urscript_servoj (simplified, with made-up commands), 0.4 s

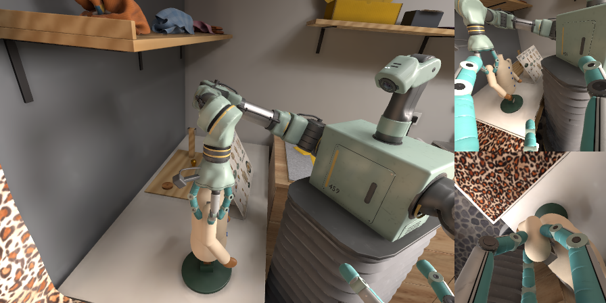R joints 109 31 -91 105 -108 105 -30, 478 -96 331, 9 11 -99, -32 -94 -13, 27, tips 0 -13 145, 24 11 149, -23 10 149. L joints 37 56 -12 107 -61 102 -155, 353 215 405, -28 -96 -7, -90 23 37, 142, tips 0 82 147, 71 -41 147, -71 -41 147. Torso joints 323. Base. Camera 670 281 731, -45 -76 -47, -88 47 8
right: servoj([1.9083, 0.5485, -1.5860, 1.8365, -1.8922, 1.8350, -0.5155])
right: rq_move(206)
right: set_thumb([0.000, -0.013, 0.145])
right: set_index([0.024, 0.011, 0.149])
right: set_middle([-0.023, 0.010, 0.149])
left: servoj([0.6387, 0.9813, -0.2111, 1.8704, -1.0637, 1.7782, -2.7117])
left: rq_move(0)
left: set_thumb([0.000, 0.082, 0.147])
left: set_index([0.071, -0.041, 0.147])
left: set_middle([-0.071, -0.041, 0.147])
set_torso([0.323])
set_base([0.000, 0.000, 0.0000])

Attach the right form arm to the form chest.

right: servoj([1.8615, 0.5492, -1.5977, 1.8601, -1.9233, 1.7964, -0.4794])
right: rq_move(233)
right: set_thumb([0.000, -0.004, 0.141])
right: set_index([-0.003, 0.003, 0.137])
right: set_middle([0.005, 0.002, 0.136])
left: servoj([0.6390, 0.9812, -0.2112, 1.8710, -1.0637, 1.7776, -2.7109])
